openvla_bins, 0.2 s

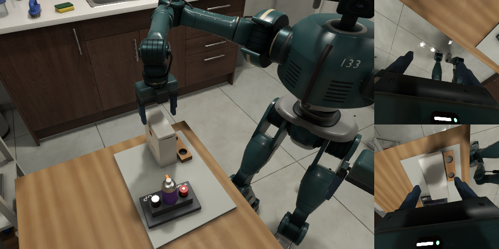R -85 -28 797, -2 73 68, 89 -30 34, 84. L 329 164 496, -1 73 68, -74 -46 49, 110. Base. Camera 705, 1 -73 -68

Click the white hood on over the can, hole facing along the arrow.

128 128 128 127 129 129 195 128 128 128 128 128 128 255 128 128 128
